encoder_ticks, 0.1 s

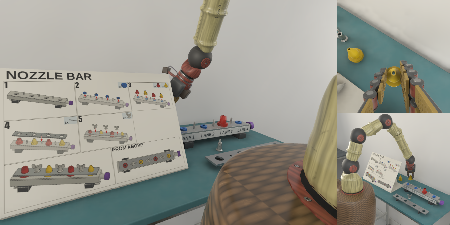R joints 10 19 38 93 77 26 58, 664 14 95, 41 37 -83, 67 -74 1, 24. Torso joints 282. Base. Camera 0 247 289, 89 -37 -25, -37 -93 6
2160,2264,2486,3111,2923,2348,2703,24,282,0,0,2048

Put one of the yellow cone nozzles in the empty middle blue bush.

2211,2208,2495,3157,2944,2332,2713,15,282,0,0,2048
